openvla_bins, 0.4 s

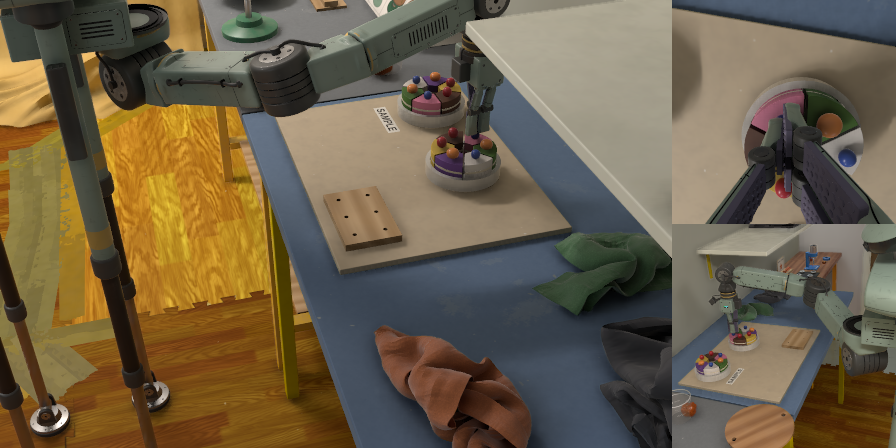R 253 -181 1627, 4 81 59, 39 53 -75, 0. Base. Camera 911, -3 -81 -59

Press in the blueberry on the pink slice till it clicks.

132 117 108 128 128 128 1 128 128 128
